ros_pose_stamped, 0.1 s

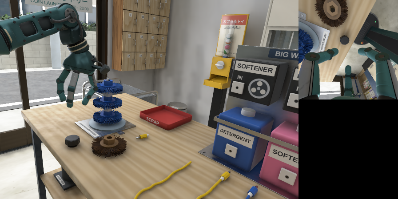R 426 102 157, -23 2 -97, -97 7 23, 60, tips 0 -38 152, 33 19 153, -33 19 153. Base. Camera 182 -497 366, 66 69 -30, 73 -68 7
pose: {position: {x: 0.4259, y: 0.1021, z: 0.1572}, orientation: {x: 0.677, y: -0.727, z: -0.084, w: 0.078}}
gripper: {position: 0.0596}
thumb: {thumb_x: 0.0000, thumb_y: -0.0383, thumb_z: 0.1522}
index: {index_x: 0.0332, index_y: 0.0192, index_z: 0.1526}
middle: {middle_x: -0.0327, middle_y: 0.0189, middle_z: 0.1527}
base: {forward: 0.0000, left: 0.0000, turn_left: 0.000}

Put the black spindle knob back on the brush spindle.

pose: {position: {x: 0.4214, y: 0.1003, z: 0.1136}, orientation: {x: 0.679, y: -0.725, z: -0.083, w: 0.080}}
thumb: {thumb_x: 0.0000, thumb_y: -0.0376, thumb_z: 0.1521}
index: {index_x: 0.0333, index_y: 0.0191, index_z: 0.1519}
middle: {middle_x: -0.0323, middle_y: 0.0187, middle_z: 0.1519}
